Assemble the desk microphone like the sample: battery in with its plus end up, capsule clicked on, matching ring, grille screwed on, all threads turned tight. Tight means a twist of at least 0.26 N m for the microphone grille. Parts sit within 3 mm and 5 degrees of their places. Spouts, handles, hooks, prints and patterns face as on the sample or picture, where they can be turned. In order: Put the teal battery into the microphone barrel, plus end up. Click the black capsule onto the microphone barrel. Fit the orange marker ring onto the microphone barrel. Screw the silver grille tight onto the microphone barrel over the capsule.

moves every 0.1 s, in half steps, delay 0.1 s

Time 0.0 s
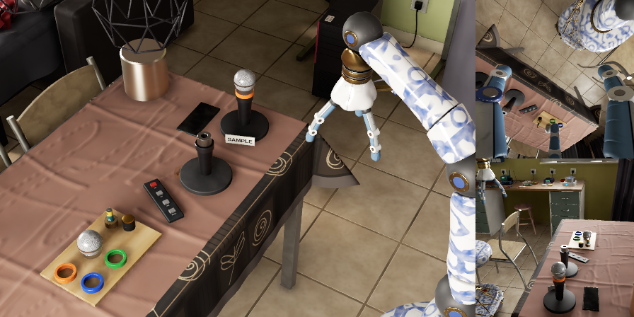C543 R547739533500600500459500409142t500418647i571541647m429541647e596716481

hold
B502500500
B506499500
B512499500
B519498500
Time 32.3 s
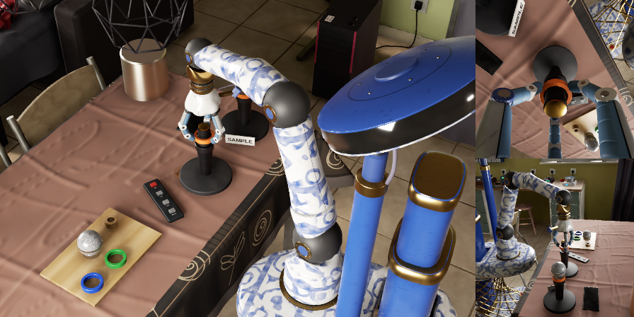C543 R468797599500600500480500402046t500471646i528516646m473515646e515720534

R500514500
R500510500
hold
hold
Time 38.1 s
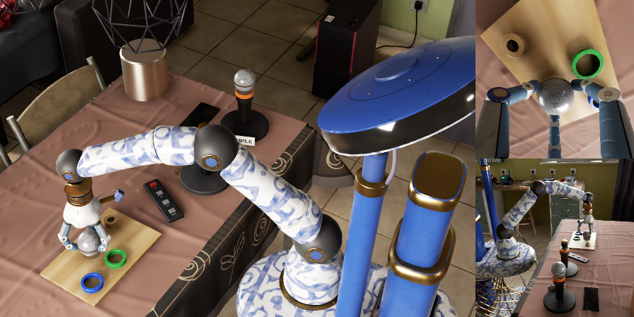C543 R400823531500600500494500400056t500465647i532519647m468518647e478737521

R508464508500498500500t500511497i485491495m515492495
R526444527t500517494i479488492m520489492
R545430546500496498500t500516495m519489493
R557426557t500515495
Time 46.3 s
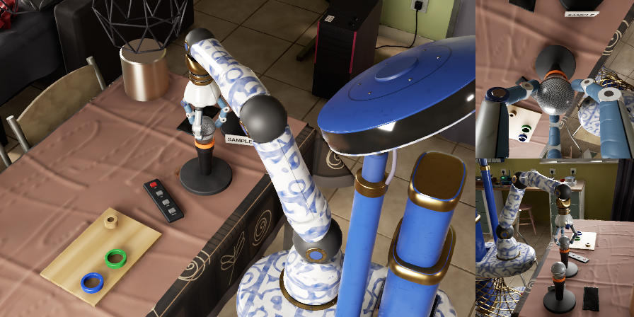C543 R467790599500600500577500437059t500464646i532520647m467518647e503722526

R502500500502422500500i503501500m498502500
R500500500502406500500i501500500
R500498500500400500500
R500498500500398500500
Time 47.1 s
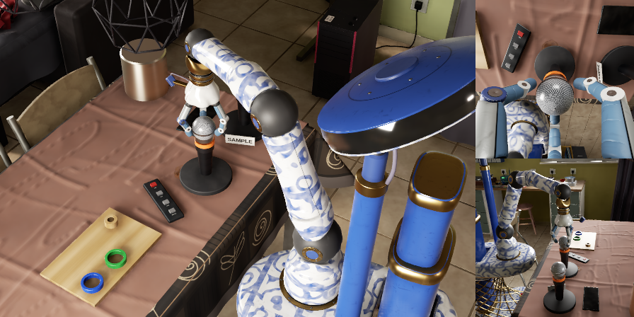C543 R468790599500600500579500562067t500459646i536521647m465521646e509721528

R500500500500398500500
R500500502500398500500
R500500500500400500500
R500500500502400500500
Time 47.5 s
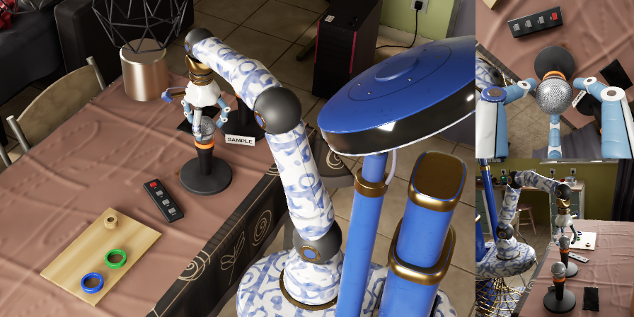C543 R468790599500600500513500599067t500459646i536521647m465521646e511720530

R500500500502398500500
R500500500500398500500
R500500500500398500500
R500500500500400498500
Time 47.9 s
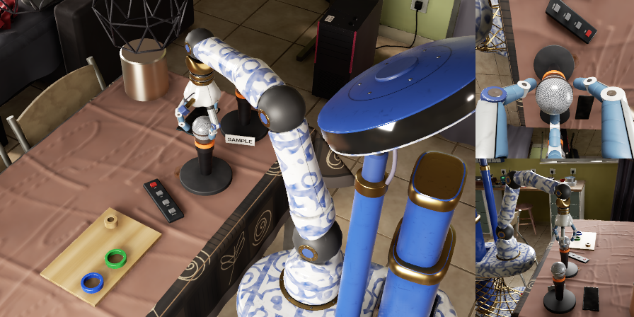C543 R468790599500600500440500580067t500459646i536521647m465521646e512720531

R500498500500400498500
R500500500500400500500
R500500500500398500500
R500500500500398500500
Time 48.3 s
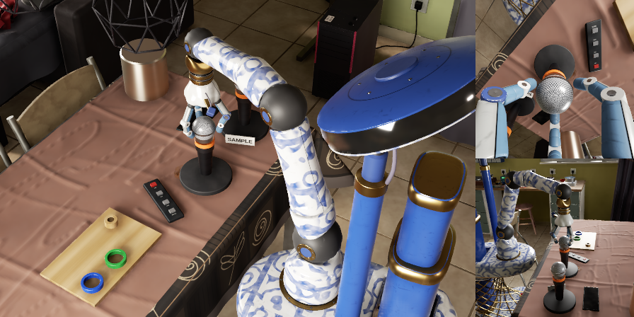C543 R468790599500600500401500515067t500459646i536521647m465521646e514720532

R500500500500398500500
R500500500502398500500
R500500500502398500500
R500500500500400500500
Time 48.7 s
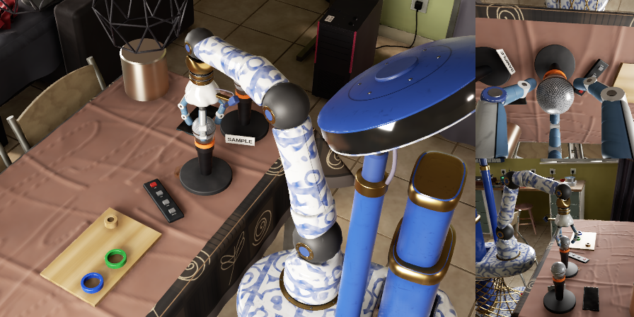C543 R468790599500600500419500441067t500459646i536521647m465521646e515720533

R500498500500400500500
R500498500500402500500
R500500498500416500500
R500500500502438500500
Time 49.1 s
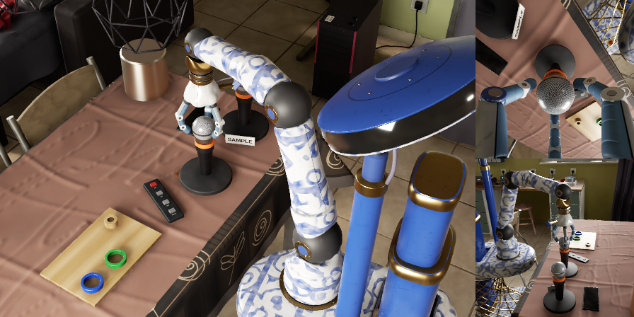C543 R467789599500600499483499401067t500459646i536521647m465521646e516720534

R500500500502464500500
hold
hold
hold
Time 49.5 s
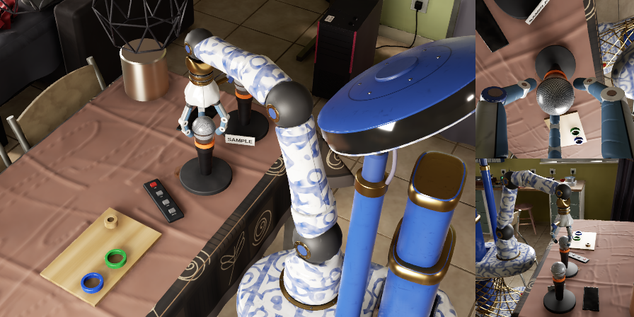C543 R467790599500600500514500401067t500459646i536521647m465521646e516720534

Rt500504500i496497500m504498500
R500498500500502500500
R500498500500504500500t500504500i496497500m504498500
R500500500500504500500t500504500i496498500m504497500
R500500500500508500500t500504500i496498500m504497500
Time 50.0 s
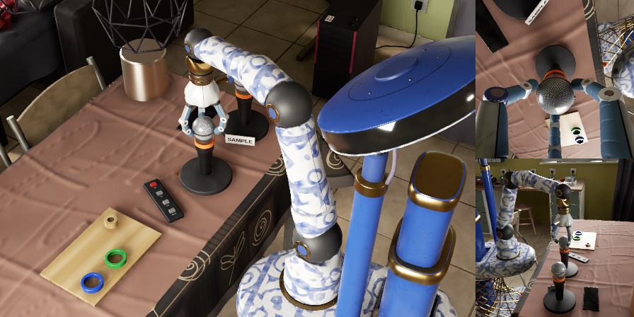C543 R467789599500600500512500401059t500463646i533519647m468519647e516720534

R500500500500518500500t500504500i500501500m504497500
R500500500500538500500t500501500i497499499m502498499
R500500500500558500500t500505499i491496498m508495498
R502500500498578500500t500510497i485492495m512492495e490500495
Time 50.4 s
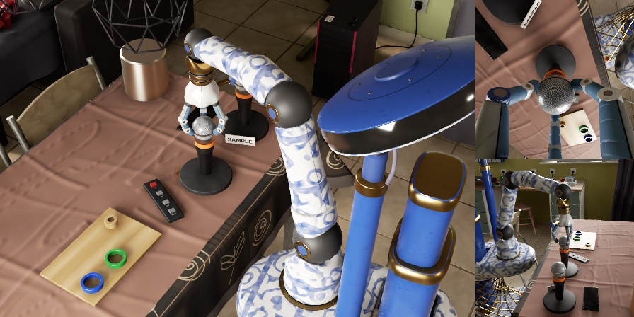C543 R467790599500600500496500400056t500465647i533518647m470518647e516720533

R500500500498592500500t500511497i484492495m514491495
R500500500500600500500
R500500500500602500500
R500500500500604500500
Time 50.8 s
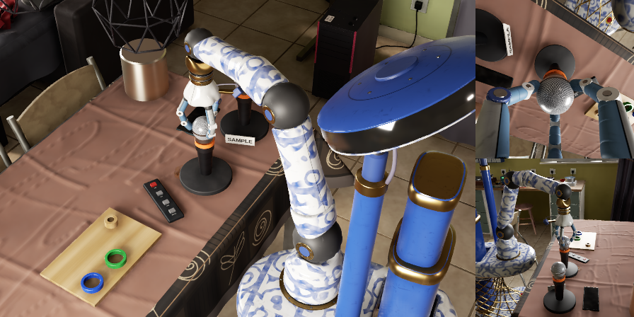C543 R468790599500600500435500424053t500465646i531517646m471517646e514720532

R500500500500602500500i486493496
R500500500500602502500
R500500500498602502500
R500500500498602500500
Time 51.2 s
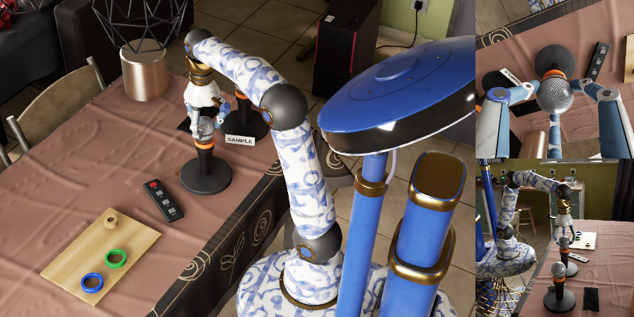C543 R468790599500600500400500492053t500465646i531517646m471517646e514720531

R498500500500602500500
R498500500500602502500
R500500500500600502500
R500500500500600500500
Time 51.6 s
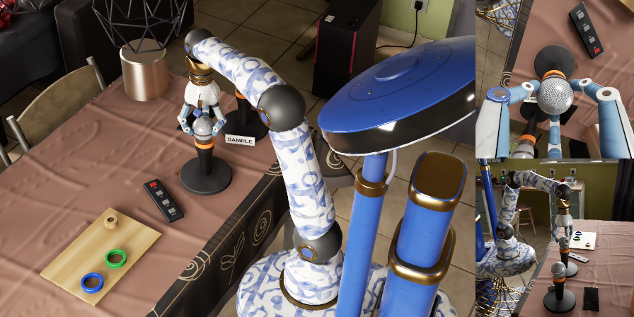C543 R468790599500600500424500565053t500465646i531517646m470517646e512720531

R498500500500602500500
R498500500500602502500
R498500500500602502500
R498502500500602500500e485504491
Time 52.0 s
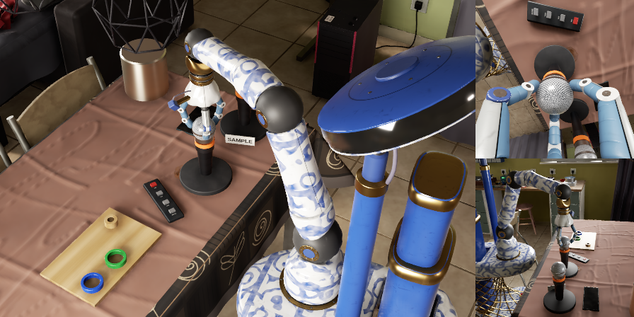C543 R468790599500600500491500600053t500465646i530517646m470517646e511720530

R498502500500602500500
R498500500500602500500
R498502502500600500500
R498502502500602500500
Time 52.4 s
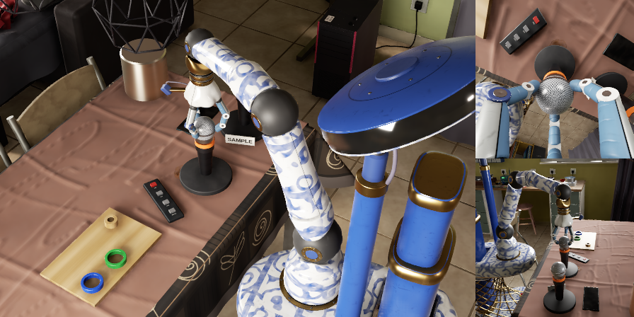C543 R468790599500600500564500577053t500465646i530517646m470517646e508721529

R500500502500602500500
R498502500500602500500
R498502500500602500500
R500502502500604500500
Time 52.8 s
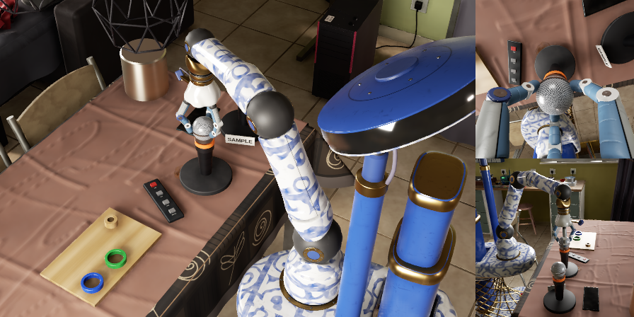C543 R468790599500600499599500510053t500466646i530517646m470517646e506721527

R500502502500600500500
R500500502500584500500
R500500500500562500500
R500502500500534500500
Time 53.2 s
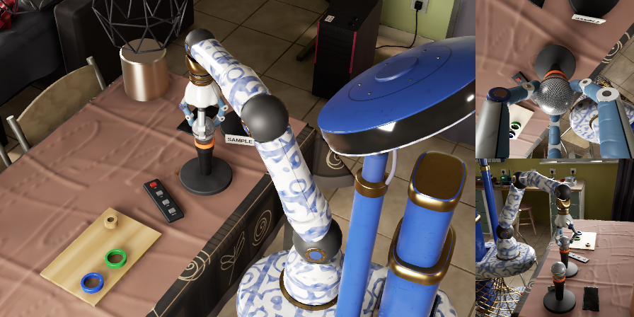C543 R468790599500600500581500441053t500466646i530518646m470517646e503722526

R500500502500512500500
hold
hold
R500500500500498500500t500505498i493496498m507496498
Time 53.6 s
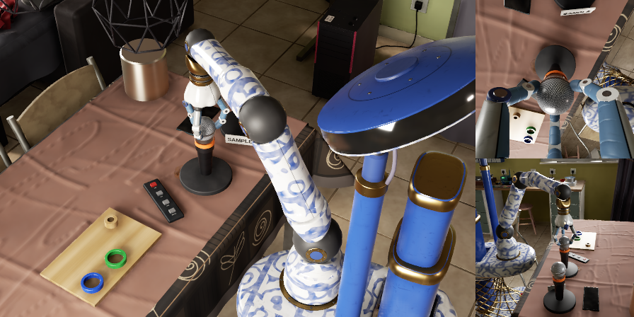C543 R468790599500600500571500429053t500466646i530518646m470517646e502722525

Rt500500501i500499500m501500500
R500502500500496500500t500499500i501500500m499501500
R500502500500496500500t500499500i501501500m499501500
R500500502500490500500t500498500i502501500m498501500
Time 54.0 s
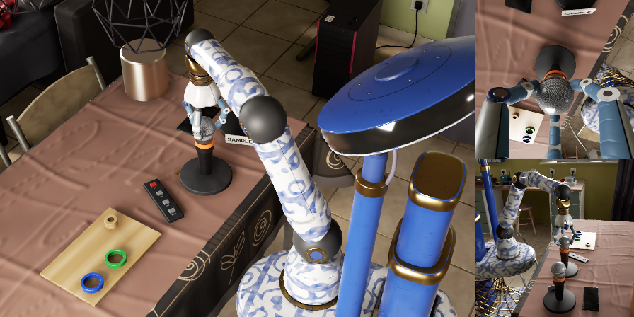C543 R468790599500600500572500431056t500464647i532518647m469518646e503722525

R500500500500482500500t500497500i502501500m498501500
R500500500500464500500t500495500i504502500m496502500
R500498500500442500500
R500498500500418500500i502501500
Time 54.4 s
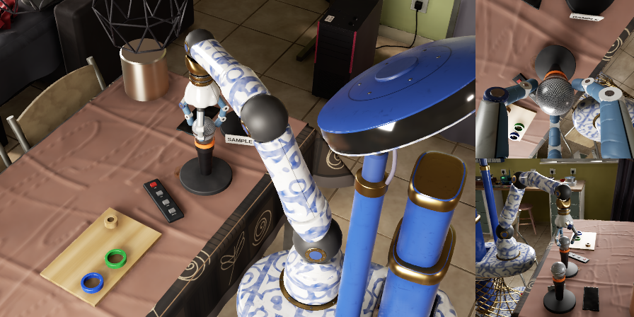C543 R467790599500600500585500448063t500460647i534520647m466520646e503722526

R500500500502400500500
R500500502502394500500
R500498500500392500500
R500498500500392500500
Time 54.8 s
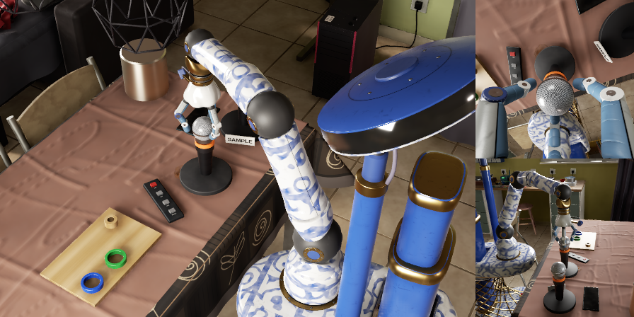C543 R467790599500600500598500520066t500459647i536520647m464520646e506721527

R500500500500392500500
R502500500500392500500
R500498500500392500500
R500498500500392500500
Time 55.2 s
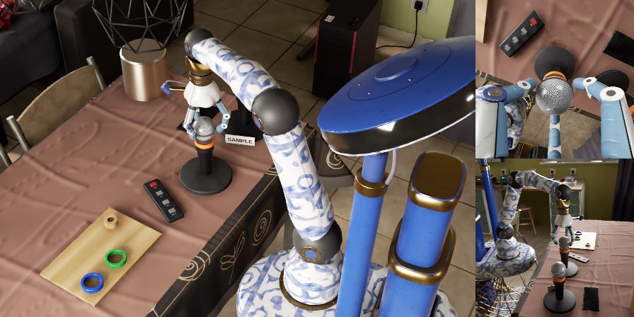C543 R468790599500600500560500580066t500459647i536520647m464520646e509720529

R500500500500392500500
R500500500500392500500
R500500500502390500500
R500500500502392500500
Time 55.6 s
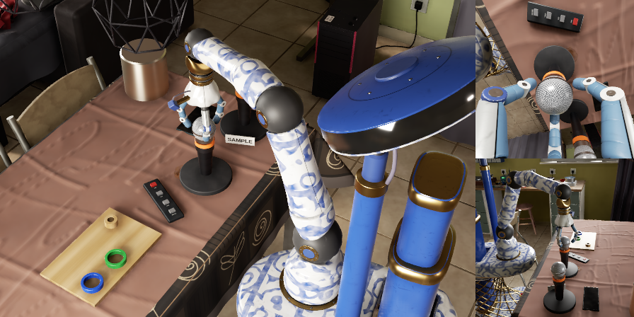C543 R467790599500600500471500596066t500459647i536520647m464520646e511720530

R500500500500392500500
R500500500500394498500
R502500500500392498500
R500500500500392500500
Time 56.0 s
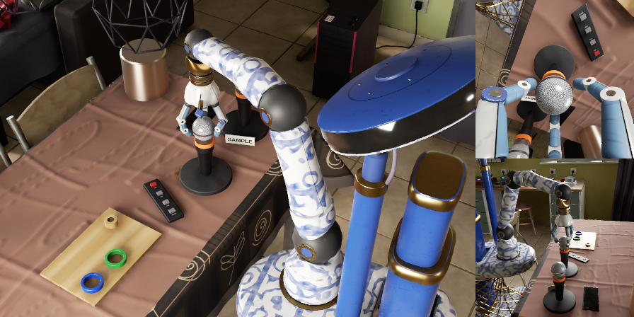C543 R467790599500600500410500544066t500459647i536520647m464520646e513720531

R500500500500392500500
R500500500500392500500
R500500500500392500500
R500500500502392500500
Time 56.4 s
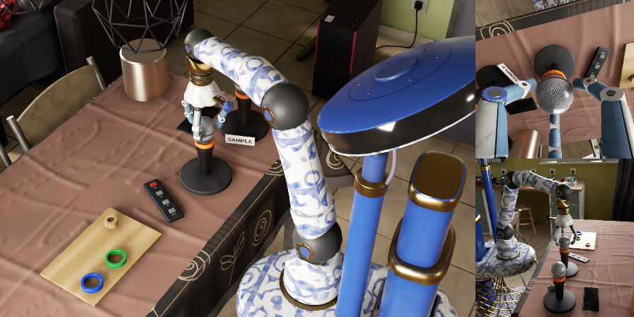C543 R467790599500600500407500463066t500459647i536520647m464520646e514720532

R500498500502396500500
R500498500500414500500
R500500500500434500500
R500500500500464500500
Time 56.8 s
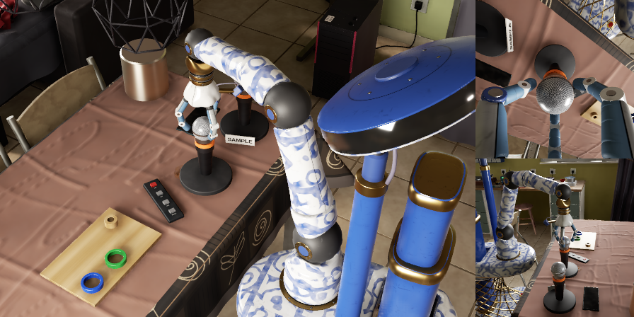C543 R467790599500600500454500411066t500459647i536520647m464520646e515720533

hold
R500500500
hold
Rt500503500i498499500m502499500
Rt500505500i496498500m504498500
R500500500500502500500t500505500
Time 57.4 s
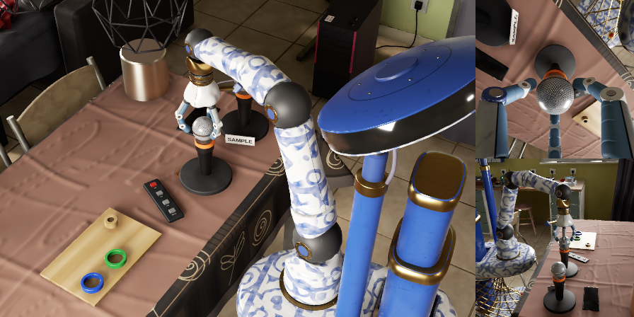C543 R467790599500600500463500407066t500459647i535520647m465520646e516720533

Rt500505500i496498500m504498500
R500500500500504500500t500505500i496497500m504498500
R500500500500510500500t500500499i501500500m504498500
R500500500500518500500t500503499i497498499m503498499
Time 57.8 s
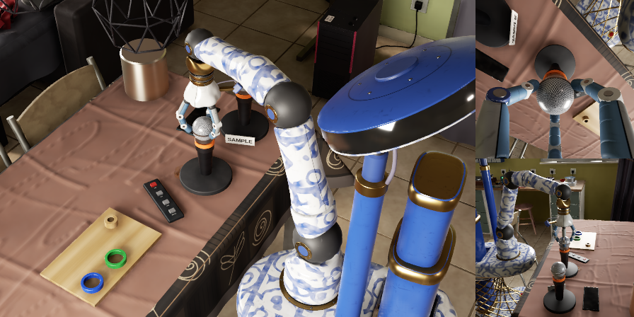C543 R468790599500600500461500408057t500464647i532519647m468518647e516720533

R500500500500536500500t500507498i490496497m507495498
R500500500500558500500t500512497i484493495m512492496
R500500500500582500500t500512497i484492496m513491496
R500498500500598500500i485492496
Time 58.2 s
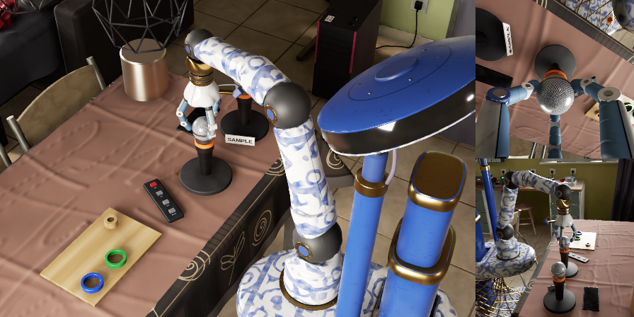C543 R468790599500600500437500422055t500465646i532518646m470518646e515720533

R500498500500606500500e488502493
R500500500498608500500
R500500500498608500500
R500500500500608500500
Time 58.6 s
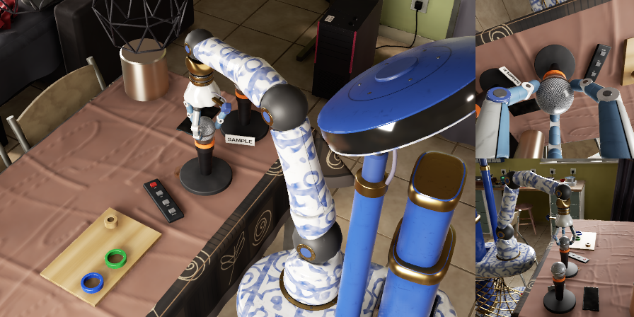C543 R468790599500600500401500489054t500465646i531518646m470517646e513720532

R500500500500608500500
R500500500500608502500
R498500500500608500500
R498500500500608500500
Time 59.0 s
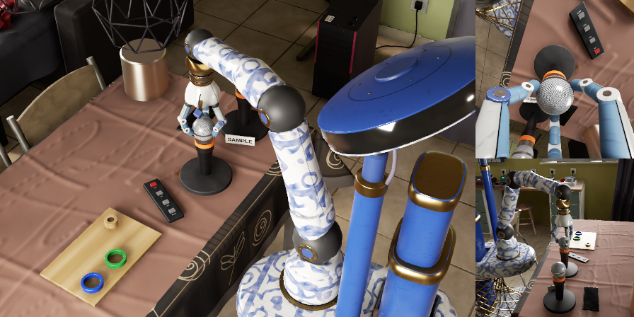C543 R468790599500600500424500565054t500465646i531518646m470517646e512720531

R498500500500608502500
R500500500500608502500
R498500500500608500500
R498500500500608500500
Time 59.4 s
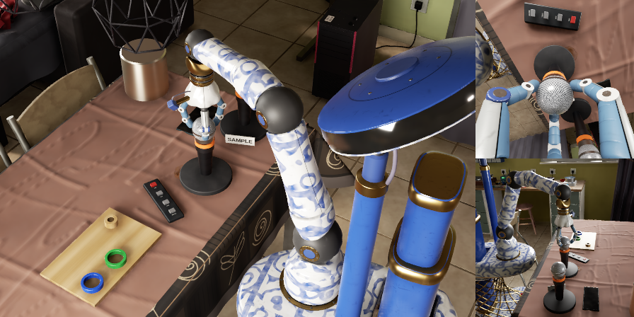C543 R468790599500600500497500600054t500465646i530518646m469517646e511720530

R498500500500608502500i488492496m514493496
R500500500500606502500
R500500502500608500500e483502491
R498500502500608500500
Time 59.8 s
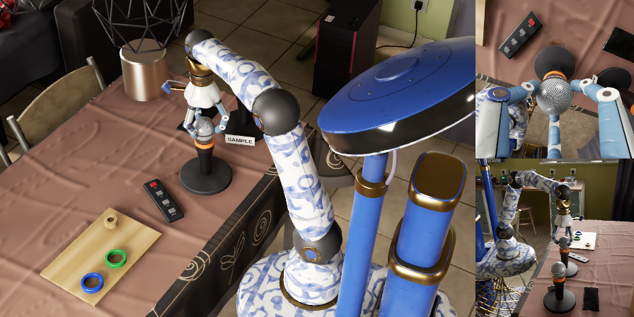C543 R468790599500600500571500571054t500465646i530518646m469517646e509721529

R498500502500608502500
R500500502500608502500
R500500500500608500500
R498500500500604500500
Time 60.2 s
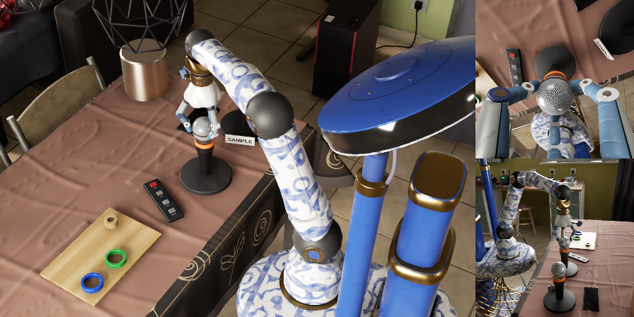C543 R468790599500600500600500495054t500465646i530518646m469517647e506721527

R500500502500586500500
R500500502500566500500i487491495m514492495
R500500502500536500500
hold
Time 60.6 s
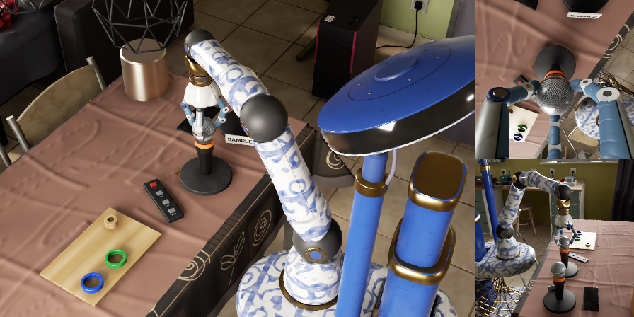C543 R468790599500600500576500435054t500465646i531518646m470518647e503722526

hold
Rt500508498i490493497m510494497
R500500500500498500500t500503499i496498499m503498499
R500500500500496500500t500499500i501500500m499500500
R500500500500494500500t500499500i501501500m499501500
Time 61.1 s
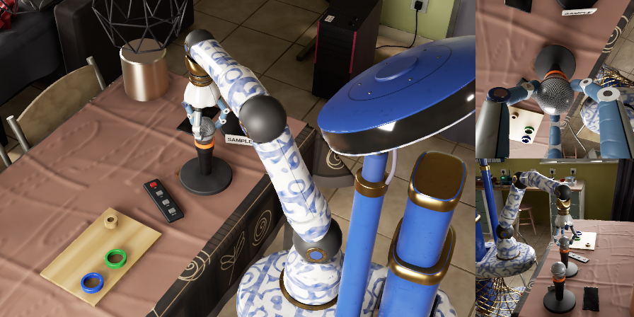C543 R468790599500600500573500431055t500465646i531518646m470518646e503722526

R500500500500490500500t500498500i502501500m499501500
R500500500500482500500t500498500i502501500m498501500
R500498500500464500500t500495500i504502500m496502500
R502498502502442500500i502501500
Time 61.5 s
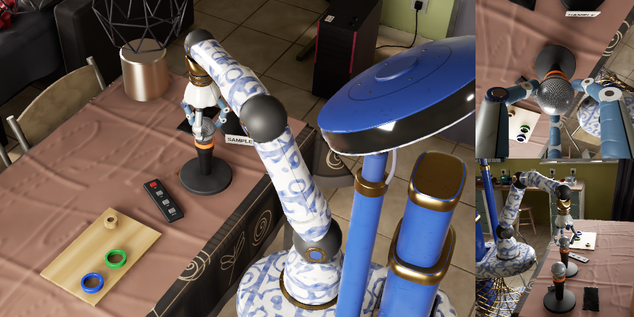C543 R467791599500600500578500438060t500463647i533520646m468519647e503722526

R500496500502420500500
R500496500500406500500
R500496500500400500500
R500496500500398500500
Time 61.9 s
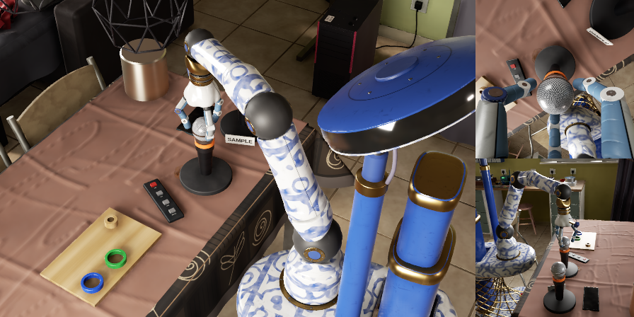C543 R467790599500600500600500490066t500459646i535521646m465521646e506721527

R500496500500398500500
R500496502500398500500
R502498500500398500500
R500498500500398500500
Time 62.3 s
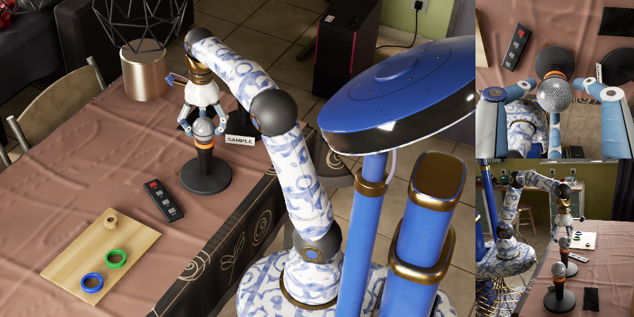C543 R468789599500600500578500563066t500459646i535521646m464521646e508721529

R500498500500398500500
R500500500500402500500
R500500500500416500500
R500500500500438500500
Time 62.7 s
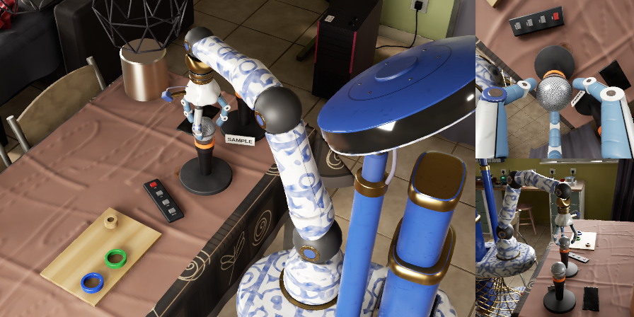C543 R468789599500600500511500599066t500459646i535521646m464521646e511720530

R500500500500466500500
hold
hold
Rt500503500i498499500m502499500
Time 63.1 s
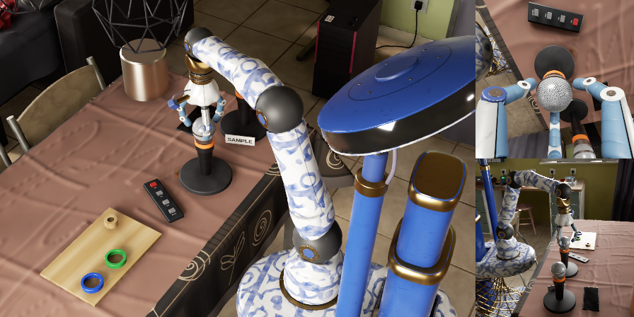C543 R467789599500600500481500598066t500459646i535521646m464521646e511720530

Rt500505500i496497500m504497500
hold
R500500500500502500500t500505500i496497500m504497500
R500502500t500499500i496498500m504498500
R500502500500504500500t500499500i499500500m500501500
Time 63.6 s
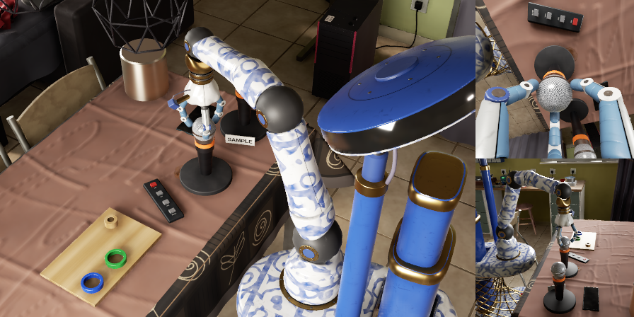C543 R468789599500600500482500598058t500463647i532518646m467519647e511720530

R500504500500506500500t500514496i484491495m516491495
R500506500500508500500t500528490i469482484m532482484
R500510500500514500500t500536483i459476473m542475473
R500514500500520500500
